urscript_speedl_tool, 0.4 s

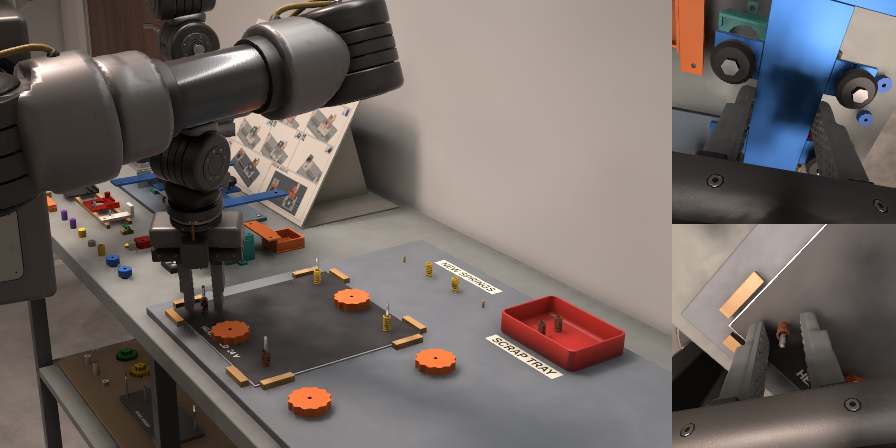R -173 560 1203, 0 98 20, 100 0 0, 26. L -206 482 1419, 0 100 0, -85 0 -52, 44. Camera 1456, 0 36 93, 100 1 0

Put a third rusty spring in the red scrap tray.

speedl(in_tool([0.001, 0.001, 0.003, 0.00, 0.00, 0.00]), a=5) # right
rq_move(195) # right
speedl(in_tool([0.000, 0.000, 0.000, 0.00, 0.00, 0.00]), a=5) # left
rq_move(177) # left
